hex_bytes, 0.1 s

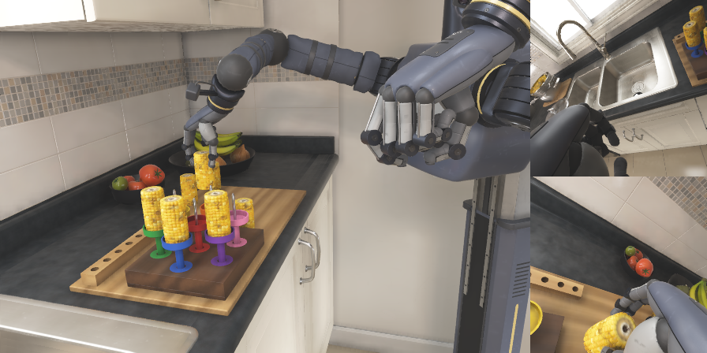R -155 252 926, 0 100 0, -79 0 62, 36, tips 15 21 124, 24 71 125, 6 72 125, -10 41 57, -22 41 51. L 144 130 402, 0 100 0, 100 0 9, 6, tips 17 -32 106, 18 -63 108, 7 -43 74, -10 -40 66, -22 -39 60. Base. Camera 437, -2 31 95, 100 6 0

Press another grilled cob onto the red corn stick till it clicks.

8D67647727F78077A8C88800800800800800800800800800800800800800800800800800800800800800EEF800800800800800800800800800800800800800800800800800800
